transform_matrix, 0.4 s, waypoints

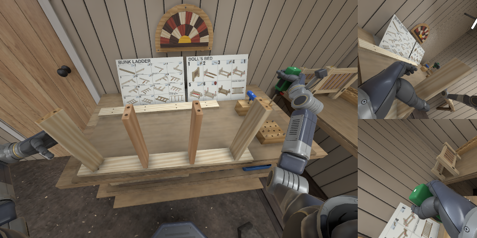R 688 -547 1108, 95 31 0, 31 -95 1, 0, tips 16 34 124, 21 48 115, 5 38 112, -10 44 114, -27 58 107. L 417 387 1006, -32 -95 0, -95 32 -5, 96, tips 15 10 123, 21 -104 125, 4 -103 125, -12 -104 122, -28 -103 103. Base. Head -4 45. Camera 115 -6 1394, 70 -5 -71, -7 -100 0
right matrix: -0.008 0.309 0.951 0.688 0.011 -0.951 0.309 -0.547 1.000 0.013 0.004 1.108; gripper: 0.000; thumb: 0.016 0.034 0.124; index: 0.021 0.048 0.115; middle: 0.005 0.038 0.112; ring: -0.010 0.044 0.114; little: -0.027 0.058 0.107
left matrix: -0.050 -0.947 -0.318 0.417 0.020 0.318 -0.948 0.387 0.999 -0.054 0.003 1.006; gripper: 0.096; thumb: 0.015 0.010 0.123; index: 0.021 -0.104 0.125; middle: 0.004 -0.103 0.125; ring: -0.012 -0.104 0.122; little: -0.028 -0.103 0.103
base: 0.000 0.000 0.000
head: -0.070 0.784

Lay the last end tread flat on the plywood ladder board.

right matrix: -0.042 0.379 0.924 0.528 0.053 -0.923 0.381 -0.540 0.998 0.065 0.019 1.098; thumb: 0.015 0.054 0.118; index: 0.020 0.035 0.108; middle: 0.005 0.037 0.111; ring: -0.010 0.036 0.109; little: -0.023 0.048 0.103
left matrix: -0.050 -0.947 -0.318 0.417 0.020 0.317 -0.948 0.388 0.999 -0.054 0.003 1.006; thumb: 0.015 0.010 0.124
